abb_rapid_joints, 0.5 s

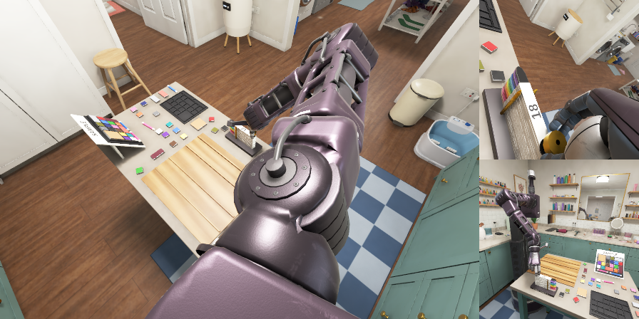R joints 63 93 -118 97 25 -45 125, 270 -567 98, 0 0 -100, 32 -95 0, 25, tips 12 20 105, 20 57 105, 6 58 105, -8 34 50, -18 34 45. Torso joints 817. Base. Head -64 56. Camera 81 -67 706, 24 -50 -83, -90 -44 0
MoveAbsJ [63.2,92.6,-117.6,97.0,25.1,-44.7,124.7], vmax, fine, tool0;
g_MoveTo 24.9;
Set_thumb [11.8,20.1,104.8];
Set_index [20.4,57.4,105.2];
Set_middle [5.8,57.7,105.1];
Set_ring [-8.3,34.1,49.9];
Set_little [-18.2,34.3,44.6];
Set_torso [816.6];
Set_base [0.0,0.0,0.0];
Set_head [-64.2,55.9];

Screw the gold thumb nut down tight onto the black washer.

MoveAbsJ [80.1,99.5,-135.2,87.1,-19.8,-3.7,121.0], vmax, fine, tool0;
Set_thumb [12.6,20.2,104.7];
Set_index [20.4,58.4,105.2];
Set_middle [5.5,57.3,104.9];
Set_ring [-8.3,34.7,54.0];
Set_little [-18.2,33.6,46.8];
Set_torso [814.0];
Set_base [0.0,0.2,0.0];
Set_head [-64.1,55.9];
